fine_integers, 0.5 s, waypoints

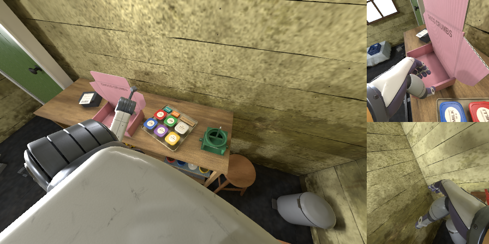R 327 -483 397, 87 32 -36, 44 -83 33, 96, tips 15 -12 123, 21 106 124, 4 106 125, -13 107 122, -28 104 102. L 319 601 164, 35 11 -93, 31 -95 1, 38, tips 15 -21 125, 21 -73 126, 4 -73 125, -12 -74 122, -28 -76 109. Base. Head 36 54. Camera 110 42 753, 47 34 -81, 58 -81 0
32748,-48269,39653,24290,9014,17671,9600,1493,-1202,12307,2112,10563,12425,394,10632,12533,-1255,10667,12163,-2814,10435,10223,31932,60140,16365,-29991,-4747,-5698,3768,1515,-2059,12450,2093,-7316,12560,411,-7338,12534,-1243,-7380,12167,-2755,-7605,10925,0,0,0,6201,9510

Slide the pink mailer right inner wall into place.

32716,-48291,39660,24286,9010,17678,9600,1492,-1200,12307,2113,10562,12425,393,10631,12533,-1256,10666,12164,-2815,10434,10224,32467,60334,7488,-29818,-4828,-5770,3745,1514,-2127,12403,2096,-7243,12513,407,-7309,12538,-1247,-7394,12168,-2750,-7591,10925,-9,24,1,6199,9510
